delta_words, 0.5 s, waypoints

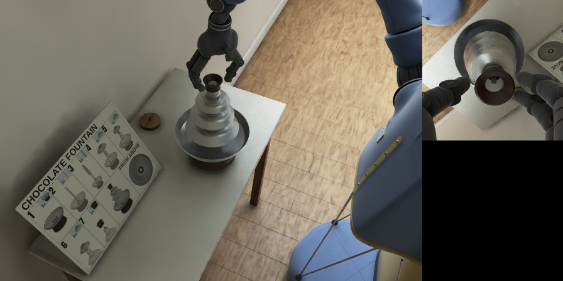R 16 819 901, -6 100 0, -94 -6 -35, 66, tips 0 -45 176, 15 44 178, -15 44 178. Base. Camera 1169, 1 77 63, 100 -1 0

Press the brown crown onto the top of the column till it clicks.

R right 20 up 81 near 8 tipaway 0 close 1t500500500i500500500m500500500 B500500500
